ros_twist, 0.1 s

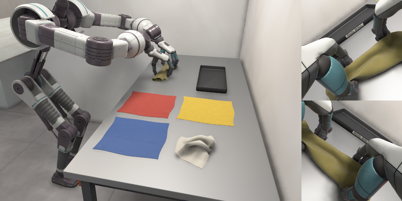R 719 121 892, 3 7 -100, 99 12 4, 63, tips 22 18 153, 30 104 155, 6 97 154. L 730 271 895, 4 -8 -100, -98 19 -6, 32, tips 21 -35 152, 30 -84 154, 6 -90 154. Base. Camera 1013 -1356 1435, -22 87 -44, 97 24 0

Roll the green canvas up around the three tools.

right_twist: {linear: {x: 0.004, y: -0.002, z: 0.024}, angular: {x: 0.00, y: 0.00, z: 0.00}}
right_gripper: {position: 0.045}
right_thumb: {thumb_x: 0.000, thumb_y: 0.000, thumb_z: 0.000}
right_index: {index_x: 0.000, index_y: 0.000, index_z: 0.000}
right_middle: {middle_x: 0.000, middle_y: 0.000, middle_z: 0.000}
left_twist: {linear: {x: 0.001, y: -0.003, z: 0.020}, angular: {x: 0.00, y: 0.00, z: 0.00}}
left_gripper: {position: 0.017}
left_thumb: {thumb_x: 0.000, thumb_y: 0.000, thumb_z: 0.000}
left_index: {index_x: 0.000, index_y: 0.000, index_z: 0.000}
left_middle: {middle_x: 0.000, middle_y: 0.010, middle_z: -0.004}
cmd_vel: {linear: {x: 0.000, y: 0.000}, angular: {z: 0.00}}
